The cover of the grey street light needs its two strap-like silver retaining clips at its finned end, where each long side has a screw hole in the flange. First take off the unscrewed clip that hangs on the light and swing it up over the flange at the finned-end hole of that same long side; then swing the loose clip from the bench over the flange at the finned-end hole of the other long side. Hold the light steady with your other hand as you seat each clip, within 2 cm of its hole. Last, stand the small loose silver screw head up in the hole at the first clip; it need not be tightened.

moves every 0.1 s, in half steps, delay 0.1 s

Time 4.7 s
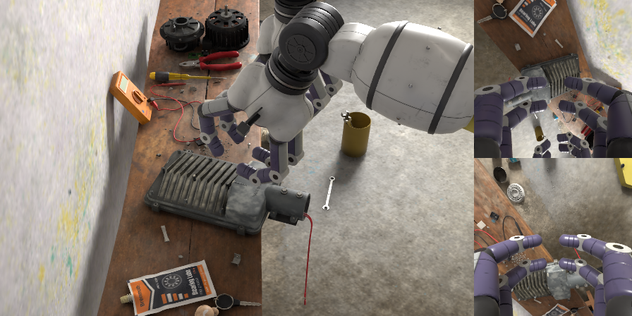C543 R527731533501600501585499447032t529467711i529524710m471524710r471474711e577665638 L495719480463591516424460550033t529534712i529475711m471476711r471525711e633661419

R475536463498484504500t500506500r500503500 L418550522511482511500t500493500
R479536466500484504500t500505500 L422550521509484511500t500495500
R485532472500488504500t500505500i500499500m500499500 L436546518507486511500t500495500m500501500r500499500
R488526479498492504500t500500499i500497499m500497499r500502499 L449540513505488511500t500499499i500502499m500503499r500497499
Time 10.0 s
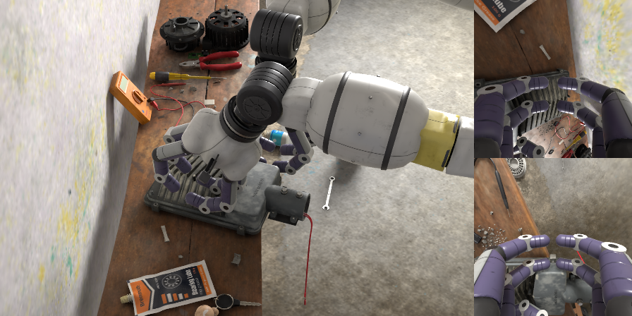C543 R517755515500600500593500464010t529482711i529518711m471518711r471482711e571677620 L469744485451585518420448531018t529522711i529478711m471478711r471522711e622683436

Rt500504500i500495500m500495500r500506500
Rt500504500i500495500m500495500r500506500
Rt500504500i500495500m500494500r500506500
Rt500504500i500496500
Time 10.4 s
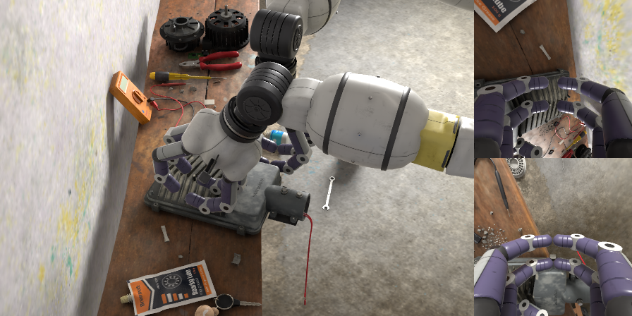C543 R517755515500600500593500464000t529487711i529512711m471513711r471488711e571677620 L469744485451585518420448531018t529522711i529478711m471478711r471522711e622683435

Rt500500499i500498499m500498499r500502498
Rt500502498i500496498m500496497r500505497
L500502500
Rm500496498
Rt500502499 L500502500
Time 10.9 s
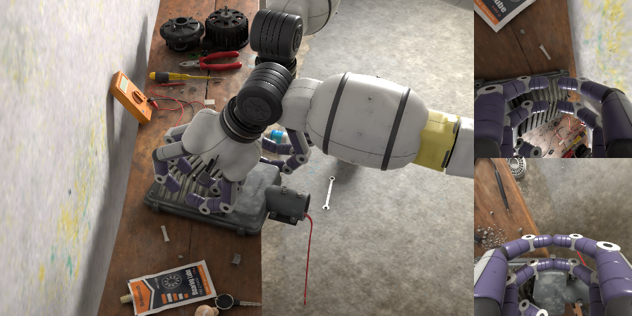C543 R517755515500600500593500465000t529488710i529510711m471511711r471490711e571677620 L469744485451585518420448531018t529522711i529478711m471478711r471522711e622683435

L500502500
Rr500504498 L500504500
Rm500497498
Rr500503498 L500502500
hold
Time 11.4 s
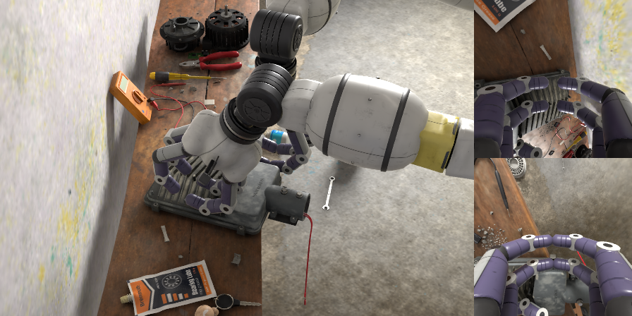C543 R517755515500600500593500465000t529488710i529510711m471511711r471490711e571677620 L469745485451585518420448531018t529522711i529478711m471478711r471522711e622683435

L500502500
Rt500501499
Rm500498498
Ri500498498
Rr500502498
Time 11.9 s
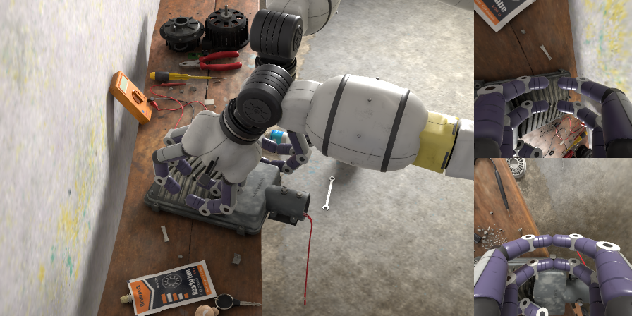C543 R517755515500600500593500465000t529488710i529510710m471512710r471489710e571677620 L469745485452586518420448531018t529522711i529478711m471478711r471522711e622683435

Ri500498499m500498499
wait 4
Rt500500499i500499499m500499499r500501499 L496496502502500502500
Rt500496500i500504500m500504500r500496500 L489494505502500504500
R500502502t500491501i500510500m500510500r500489500 L483492506503500508500
Rt500490501i500512500m500512500r500487500 L479492510503500510500
Rm500509501 L477494506503500510500
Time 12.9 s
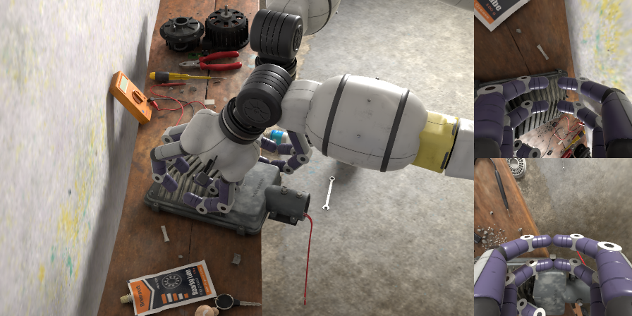C543 R517755515500600500594500465004t529484710i529514710m471515710r471486710e571677620 L467744486449584520422446530018t529522711i529478711m471478711r471522711e622683435

Rt500498500r500496501 L481496508503500508500
R500500500m500501500 L486498503
Rr500501500 L492500501502500504500
R500502500m500499500 L496500500
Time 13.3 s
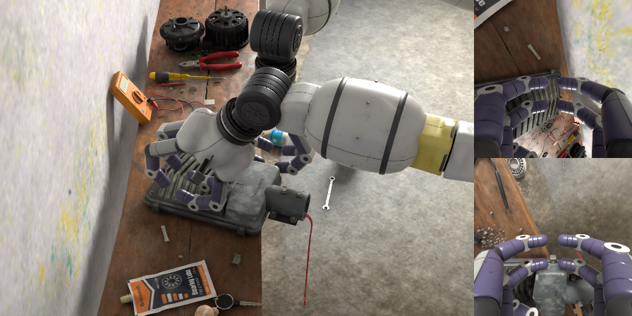C543 R517755516500600500594500465019t529478711i529523710m471523710r471477711e571677620 L463743488445581521425441529018t529522711i529478711m471478711r471522711e622685436

hold
hold
Ri500499500m500499500r500501500
hold
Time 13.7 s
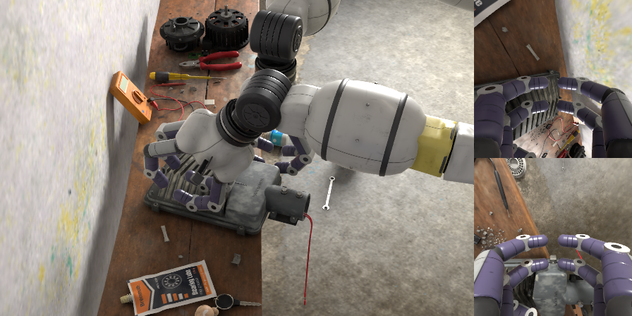C543 R517755516500600500593500465019t529478711i529523710m471523711r471477710e571678620 L463743488444580521425440529018t529522711i529478711m471478711r471522711e622685435

R500502500
R500504500
R500504500
R500504500
R500504500
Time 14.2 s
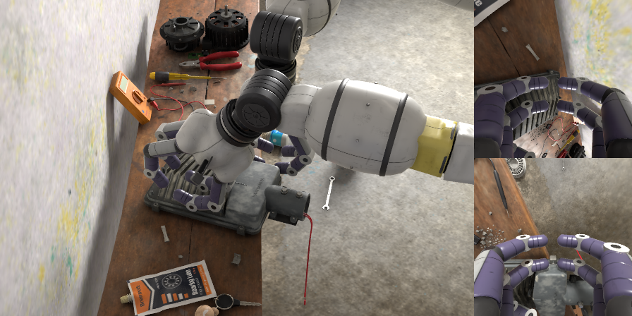C543 R517756516500600500593500465019t529478711i529522710m471522710r471478710e571678620 L463743488444580521425440529018t529522711i529478711m471478711r471522711e622685435

R500506500
R500506500
R500500500
hold
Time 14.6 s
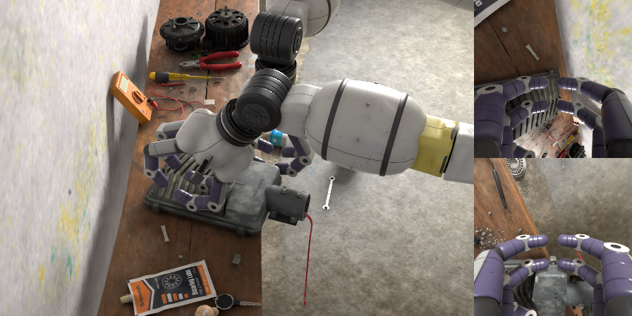C543 R517757516500600500593500464019t529478711i529522710m471522710r471478710e571678621 L463743488444580521425440529018t529522711i529478711m471478711r471522711e622685435

Rr500500501
hold
hold
hold
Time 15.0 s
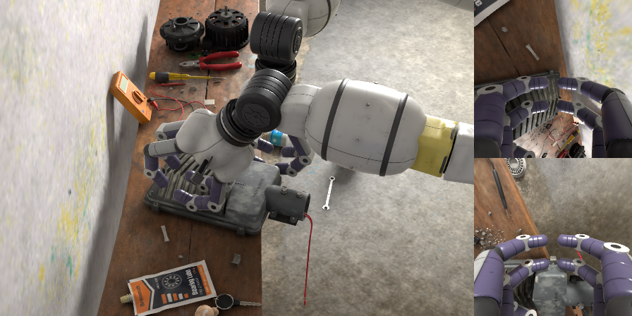C543 R517756516500600500593500465018t529478711i529522710m471522710r471478711e571678621 L463743488444580521425440529018t529522711i529478711m471478711r471522711e622685435

R500498500
R500496500
R500496500
hold
hold
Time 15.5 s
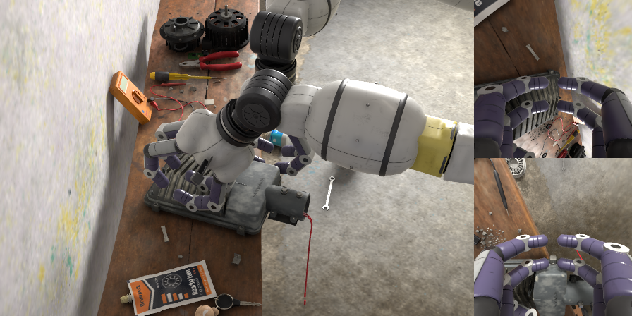C543 R517756516500600500594500465018t529478711i529522710m471522710r471478711e571678621 L463743488444580521425440529018t529522711i529478711m471478711r471522711e622685435

hold
Rt500505499i500496500m500495500r500506499
hold
Rt500505500i500496500m500495500
Rt500503500i500495500m500495500r500505500
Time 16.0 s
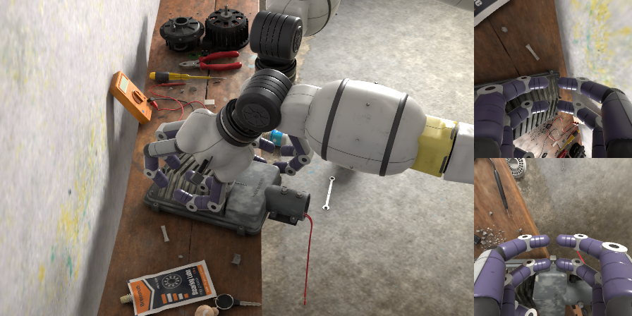C543 R517756516500600500593500465011t529482710i529519710m471518710r471483710e571678621 L463743488444580521425440529018t529522711i529478711m471478711r471522711e622685435

Rt500503500m500495500r500504500
Rt500503500i500496500m500495500r500504500
Rt500504500i500495500m500500499r500500499
Rt500504500m500500499r500500499 L500502500
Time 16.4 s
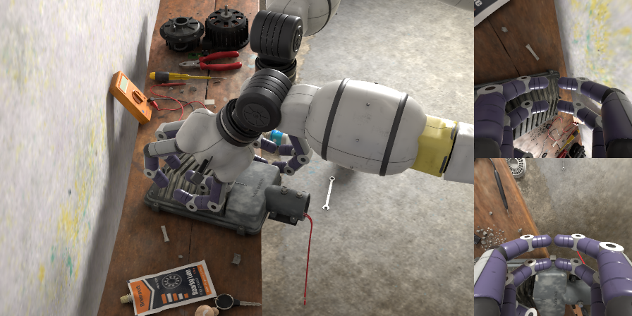C543 R517756516500600500594500465003t529486710i529514710m471516712r471484712e571678621 L463743488444580521425440529018t529522711i529478711m471478711r471522711e622685435

Rt500504500i500495500
Rt500499500i500500499m500498499r500502499
Rt500500499i500498499m500496499r500503499
hold
Rt500502499i500497498m500495498r500505498 L500502500
Rt500504497i500494496m500491495r500509495
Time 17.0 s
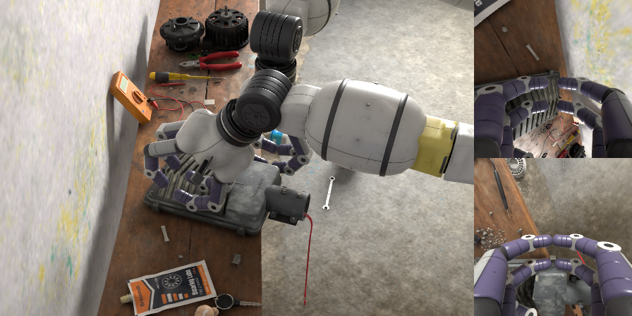C543 R517756516500600500594500465000t529488710i529511710m471516711r471484711e571678621 L463743488444580521425440529018t529522711i529478711m471478711r471522711e622685435

Rt500501499i500498499m500496498r500505498
Ri500499500m500497498r500504498 L500502500
Rt500499500
hold
L500502500
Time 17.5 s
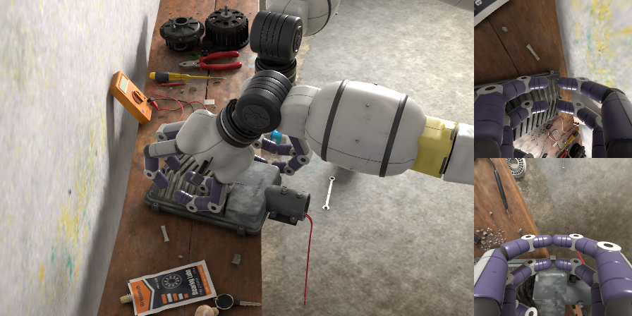C543 R517756516500600500594500465000t529488710i529511710m471516711r471484711e571678621 L463743488444580521425440529018t529522711i529478711m471478711r471522711e622685434

Rt500501500
Rt500503499i500496498m500493497r500507497 L500502500
Rt500506497i500492495m500489494r500511494
Rt500504497i500494496m500491495r500509495
Rt500500499i500500499m500496498r500504498
Rt500499500i500501500
L500502500
R502500502 L500504500
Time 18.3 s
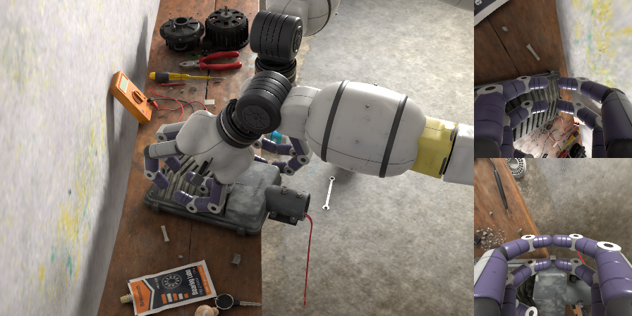C543 R517756516500600500593500465000t529487709i529511709m471516711r471484711e571678621 L463744488444580521425440529018t529522711i529478711m471478711r471522711e622685434

R501500506t500502500i500497499m500495498r500505498 L500504500
R503500510t500504498i500494497m500491495r500509495 L500504500
R505500511t500506497i500491496m500488494r500512494 L500504500
R505500511t500502499i500497499m500493497r500507497 L500506500
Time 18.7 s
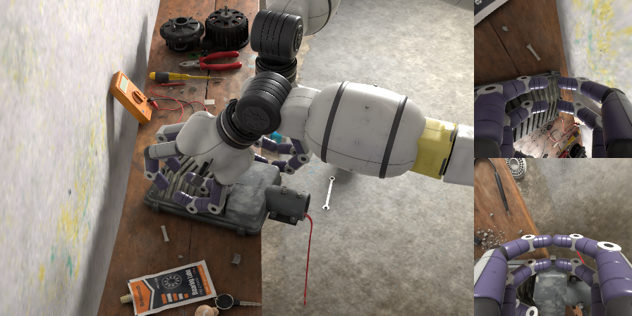C543 R518756517500600500593500464000t529488709i529510709m471516711r471484711e571678622 L463744488444580521425440529018t529522711i529478711m471478711r471522711e622685434

R501498512t500499500i500500501m500497498r500503498
R498494516i500501500
R488490523t500499500
R469488529 Lm500498501
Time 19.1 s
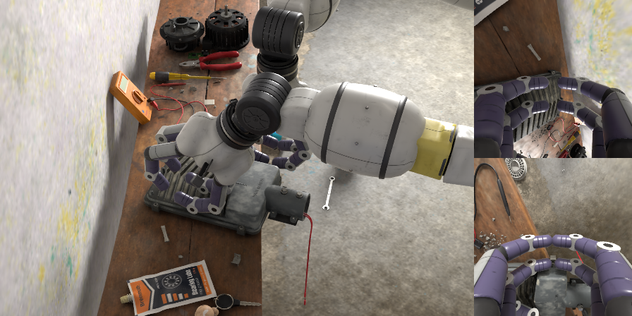C543 R518755520500600500594500465000t529487710i529511710m471516711r471484711e571678626 L463744487445580522425441529018t529522711i529478711m471480710r471522711e622686434

R449488531t500502500i500498499m500495498r500505498e500496498
R433488532t500505498i500494497m500491496r500509496 Lm500497501
R425486531t500506497i500491495m500488494r500511494
R419490530t500504498i500494497m500491495r500509495
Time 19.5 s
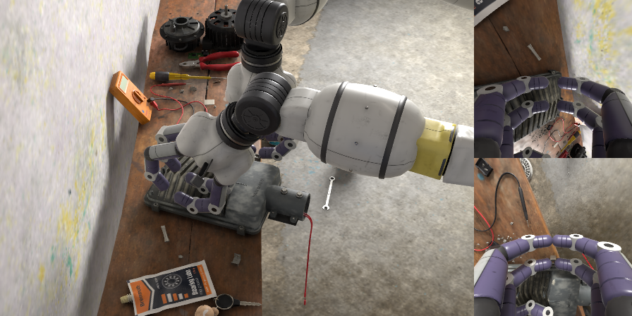C543 R507752526501600500594499465000t529488709i529510709m471516711r471484711e571678624 L463744487445580522425441529018t529522711i529478711m471480710r471522711e622686435

R417494528t500499500i500499500m500496498r500504498e499502470
R419498526i500501500m500497498r500503498 Lm500496502
R419502526t500499500i500501500
R417508526
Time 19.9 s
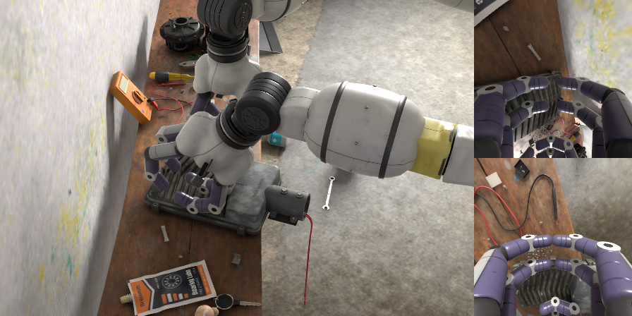C543 R490751532503600499594497465000t529487710i529510709m471516711r471484711e570681616 L463744487445581521425441529018t529522711i529478711m471479710r471522711e622686435

R425514525t500501499i500498499m500495497r500505497
R438516520t500504498i500494497m500491495r500509495
R456518514t500506497i500491496m500488494r500511494
R471514507t500504498i500494497m500491495r500509495 Lm500496502
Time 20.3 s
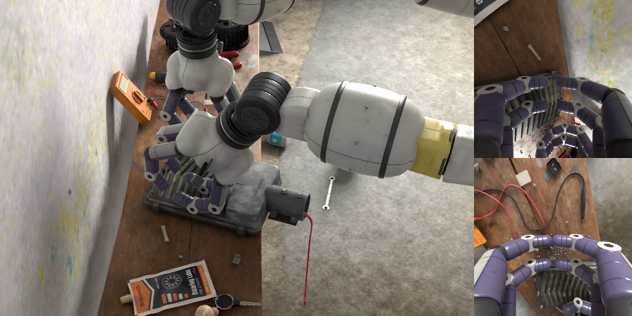C543 R478753537503600499594496465000t529488709i529510709m471516711r471484711e569684607 L463744488445581521425441529018t529522711i529478711m471479710r471522711e622686435

R486510503t500499500i500501500m500496498r500504498
Rm500497498
R498502500i500502500 Lm500496501
hold
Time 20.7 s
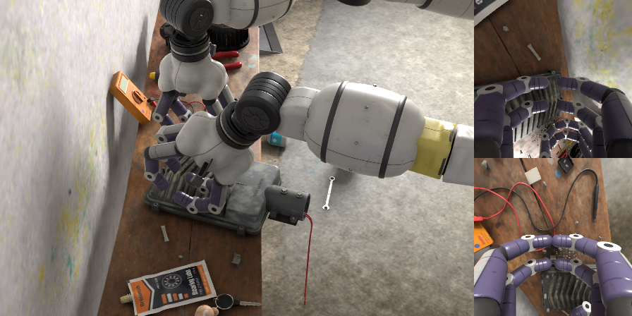C543 R474755538501600500594499465000t529487709i529511709m471516711r471484711e569686605 L463744488445581522425441529018t529522711i529478711m471479711r471522711e622686435

Rt500502499i500496499m500493497r500507497 Lm500495501
Rt500505497i500492496m500489494r500511494
R498500498t500506497i500491496m500488494 L498506500
R497500494t500503498i500495497m500490495r500509495
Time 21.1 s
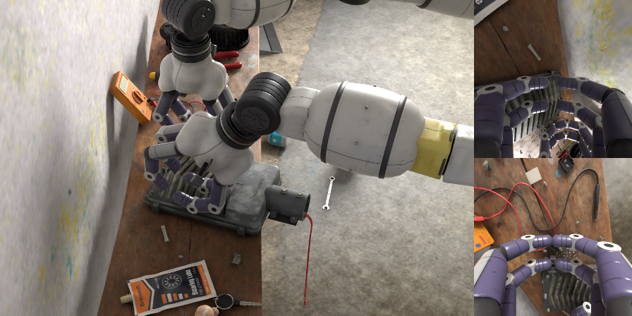C543 R474755538500600500594500465000t529488709i529510709m471516711r471484711e569686605 L463744488445580522425441529018t529522711i529478711m471478710r471522711e622686435

R495502489t500499501i500501501m500496498r500504498 L498508500
R495504487500500502500t500498501i500502501r500503498 Lm500496502
R495502487
R497500490
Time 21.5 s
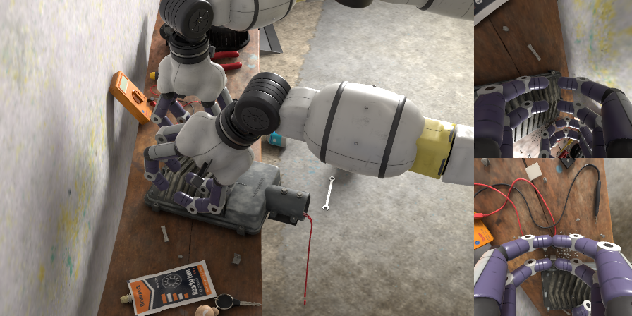C543 R473755536500600500594500465000t529487710i529511709m471516711r471484711e570686602 L463745487445581522425441529018t529522711i529478711m471479710r471522711e622686435

R497500494t500503499i500497498m500493497r500507497 Lm500495503
Rt500506497i500492496m500489494r500511494
Ri500492496
R500500500t500503498i500495497m500491495r500509495
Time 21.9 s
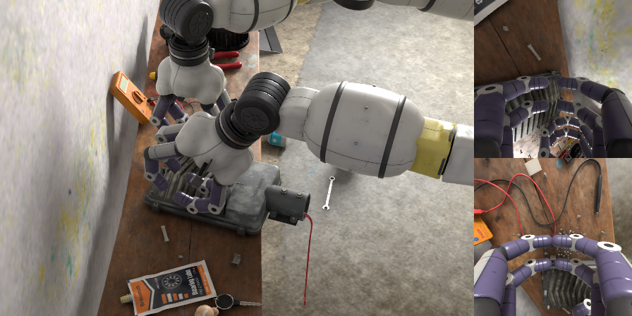C543 R472755535500600500594500465000t529488709i529510709m471516711r471484711e570686601 L463744488445581522425441529018t529522711i529478711m471479710r471522711e622686435

Rt500499500i500501500m500496498r500504498
Rt500498501i500502501
R500502500m500497498
R500504500
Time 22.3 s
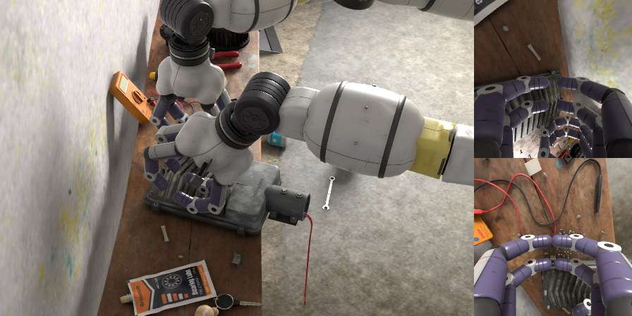C543 R472755535500600500594500465000t529487710i529511709m471516711r471484711e570686601 L463744488445581522425441529018t529522711i529478711m471479711r471522711e622686436

Rt500502498i500497498m500493496r500507496
R498504500t500505497i500493496m500489494r500511494
R498504498t500506497i500492496
R498504496t500503499i500495498m500491495r500509495
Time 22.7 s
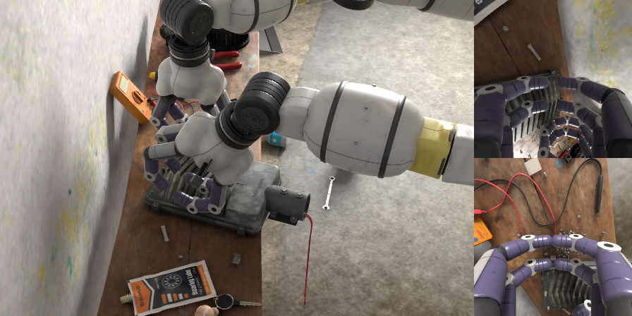C543 R472756535500600500594500465000t529488709i529510708m471516711r471484711e570687601 L463744488445581522425441529018t529522711i529478711m471478711r471522711e622686436

R499504494t500499501i500501501m500496498r500504498
R497504492t500498501i500502501
R497504492m500497499 L498508502
R499504492
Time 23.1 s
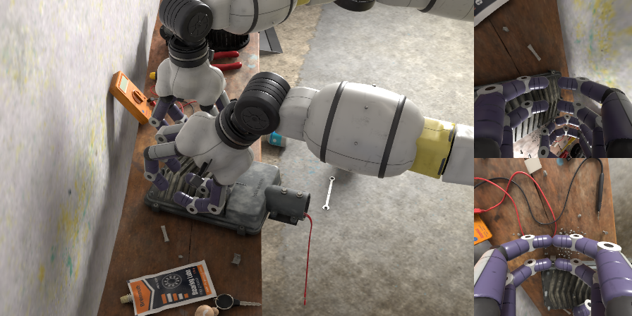C543 R472756535500600499593500465000t529487710i529511709m471516711r471484711e570687600 L463744487445581522425441529018t529522711i529478711m471478711r471522711e622686435

R499502492t500503499i500496498m500493497r500507497
R499502490t500505497i500492496m500490495r500511494
R499502490t500506497i500492496m500489494r500512494
R499500490t500503498i500495498m500491496r500510495
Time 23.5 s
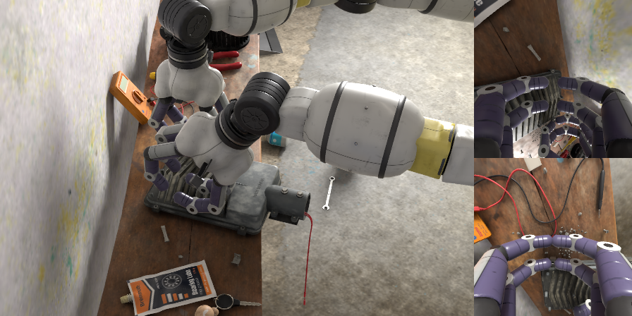C543 R471756534500600499593500464000t529488709i529509708m471515710r471484711e570687598 L463744487445581522425441529018t529522711i529478711m471478711r471522711e622686436

Rt500499501i500501501m500497499r500504498
Rt500498501i500502501
hold
hold
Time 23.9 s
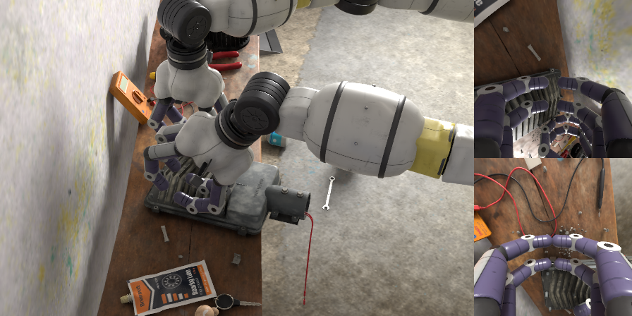C543 R471756533500600500593500464000t529487710i529511709m471515711r471483711e570688597 L463744487445581522425441529018t529522711i529478711m471478711r471522711e622686436

Rt500503498i500496498m500494497r500508496 Lm500496502
R500502496t500506497i500492496m500490495r500512494
R502500498i500492495m500489494r500512493
R502500500t500503498i500495497m500491495r500510494
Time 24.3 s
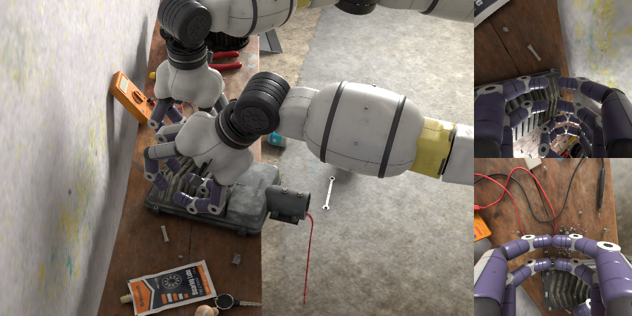C543 R471756533499600500593500464000t529488709i529509709m471515710r471483711e570687597 L463744487445581522425441529018t529522711i529478711m471478711r471522711e622686436

R502500502t500499500i500501500m500497498r500505497 L498508502
R502498504502498500500t500498501i500502501m500497499r500504498
R500498504502496500500i500502501 Lm500496502
R498496502500496500500
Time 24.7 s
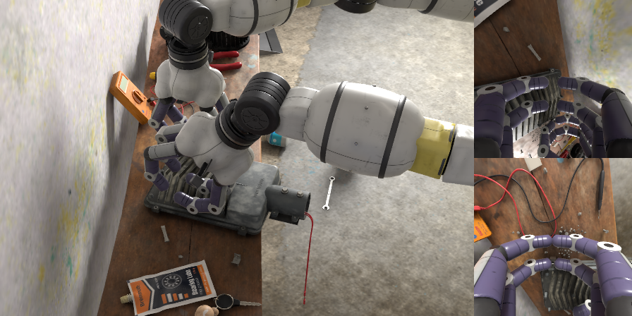C543 R472756534499600500594501465000t529487710i529511709m471515711r471484711e570687598 L463744487445581522425441529018t529522711i529478711m471478711r471522711e622686435

R496496502500496500500t500502498i500497498m500493496r500507496
R498496502500496500500t500505497i500493496m500490494r500511494
Rt500506497i500492496m500489494r500512494
Rt500503499i500495498m500491495r500509496
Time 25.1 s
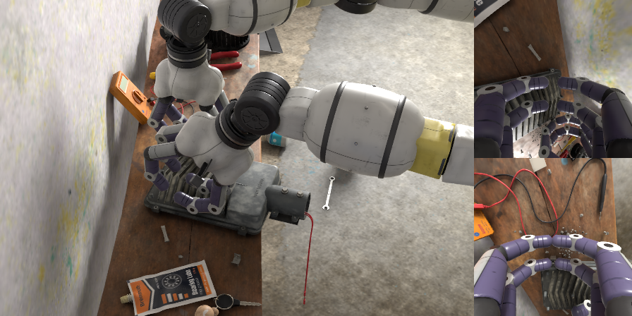C543 R471755534499600501595501468000t529488709i529509708m471516711r471484711e570687597 L463744487445581522425441529018t529522711i529478711m471478711r471522711e622686435

Rt500499501i500501501m500496497r500504498 Lm500497501
Rt500498501i500502501m500496498r500503498
R498500500
R498500498
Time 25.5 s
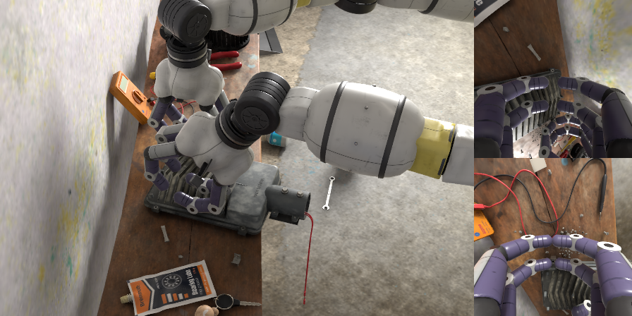C543 R471755534499600501595501468000t529487710i529511709m471516712r471484711e570687597 L463744487445581522425441529018t529522711i529478711m471478711r471522711e622686435

R498500496t500503498i500497498m500493495r500507496
R498500496t500505497i500492496m500489493r500510494
R496502496t500506497i500492496m500488493r500511494
R496502496t500503499i500495498m500494497r500506498
